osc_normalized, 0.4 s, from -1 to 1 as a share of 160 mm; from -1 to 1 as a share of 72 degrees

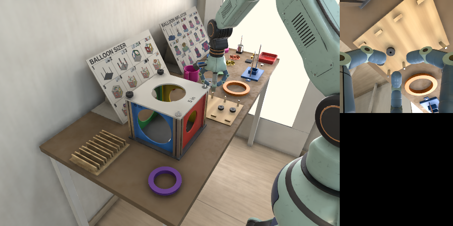R 418 -330 127, 0 0 -100, 41 -91 0, 35, tips 0 -26 132, 22 13 133, -22 13 133. Base. Camera 101 562 690, 41 -68 -60, -86 -51 0

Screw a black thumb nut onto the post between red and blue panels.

[-0.226, -0.128, -0.424, -0.002, 0.004, 0.071, 0.51, 0.000, 0.000, 0.000, 0.000, 0.000, 0.000, 0.000, 0.000, 0.000, 0.000, 0.000, 0.000]
